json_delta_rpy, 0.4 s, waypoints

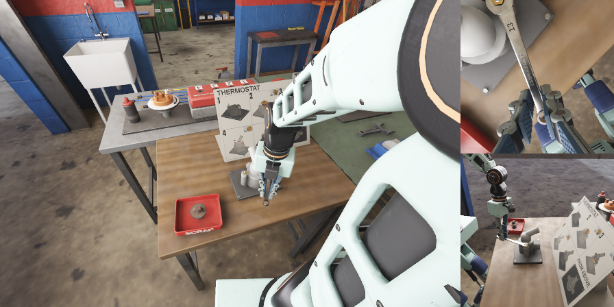R 330 8 957, 0 -2 -100, -31 -95 2, 13. Base. Camera 1 131 1459, 71 -1 -71, -2 -100 0

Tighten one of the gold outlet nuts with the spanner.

{"arm": {"position": {"x": 3.3, "y": 19.0, "z": 1.1}, "rotation": {"roll": 1.5, "pitch": 0.1, "yaw": -4.9}, "grip": 0.00}, "base": {"forward": 0.0, "left": 0.1, "turn_left": 0.0}}
